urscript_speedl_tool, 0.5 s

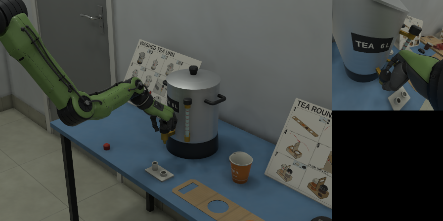R -13 890 1649, 4 97 25, 99 0 -16, 26, tips 10 18 124, 20 74 125, 6 45 69, -10 42 62. Base. Camera 1026, 0 44 90, 100 1 0

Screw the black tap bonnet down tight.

speedl(in_tool([0.000, 0.000, 0.000, 0.00, 0.00, 0.00]), a=5)
rq_move(255)
set_thumb([0.001, 0.038, -0.001])
set_index([0.002, -0.036, -0.005])
set_middle([0.000, 0.000, 0.000])
set_ring([0.000, 0.000, 0.000])
set_base([0.000, 0.000, 0.000])
